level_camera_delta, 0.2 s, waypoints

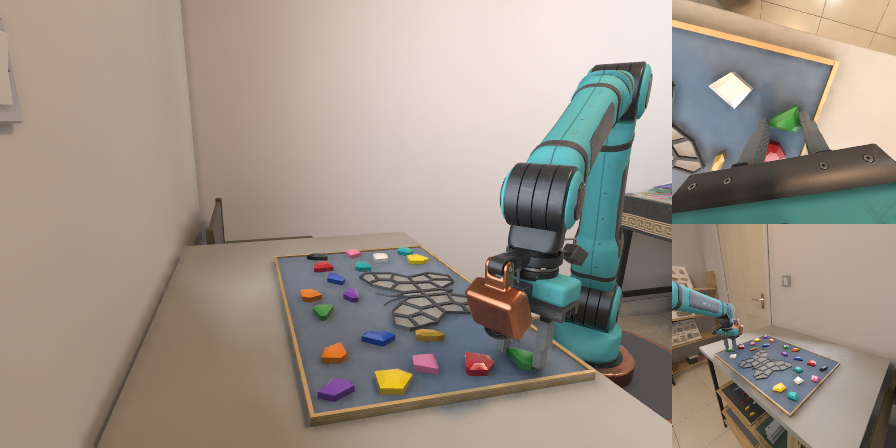R 265 324 514, 0 100 0, 62 0 -79, 42. Camera 355, 0 26 97, 100 0 0

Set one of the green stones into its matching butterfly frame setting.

R499474509500507500490
